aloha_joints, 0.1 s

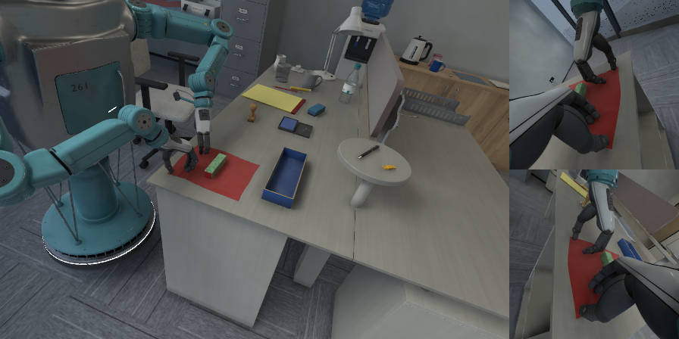R joints 65 24 -73 114 -140 68 -154, 451 27 15, 0 0 -100, 55 83 1, 33, tips 15 22 125, 21 70 125, 4 70 125. L joints 94 61 -108 131 40 -43 46, 437 163 15, 0 0 -100, -73 69 0, 33, tips 15 -22 124, 21 -70 126, 4 -70 125. Torso joints 172. Base. Camera 879 -477 561, -26 74 -62, 88 45 16
[1.634, 1.073, -1.891, 2.291, 0.693, -0.752, 0.799, 0.34, 0.015, -0.022, 0.124, 0.021, -0.070, 0.126, 0.004, -0.070, 0.125, 1.138, 0.416, -1.280, 1.984, -2.435, 1.189, -2.693, 0.34, 0.015, 0.022, 0.125, 0.021, 0.070, 0.125, 0.004, 0.070, 0.125, 0.172, 0.000, 0.000, 0.000]

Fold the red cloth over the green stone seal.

[1.630, 1.064, -1.891, 2.280, 0.692, -0.750, 0.800, 0.26, 0.015, -0.026, 0.124, 0.021, -0.065, 0.126, 0.004, -0.065, 0.125, 1.135, 0.406, -1.285, 1.966, -2.442, 1.177, -2.697, 0.23, 0.015, 0.029, 0.124, 0.021, 0.065, 0.125, 0.004, 0.065, 0.125, 0.172, 0.000, 0.000, 0.000]
